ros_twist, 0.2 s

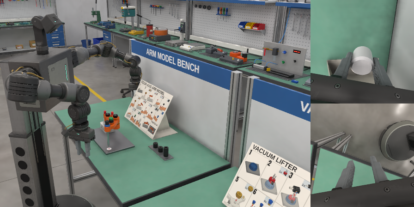R 411 -370 197, 0 0 -100, -98 22 0, 36. L 403 628 98, 5 -9 -99, 91 42 1, 44. Base. Camera 968 -1509 907, -18 92 -36, 98 19 0

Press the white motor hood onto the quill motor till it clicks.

right_twist: {linear: {x: 0.000, y: 0.000, z: 0.000}, angular: {x: 0.00, y: 0.00, z: 0.00}}
right_gripper: {position: 0.036}
left_twist: {linear: {x: -0.089, y: -0.056, z: 0.156}, angular: {x: 0.00, y: -0.03, z: -0.04}}
left_gripper: {position: 0.034}
cmd_vel: {linear: {x: 0.000, y: 0.000}, angular: {z: 0.00}}
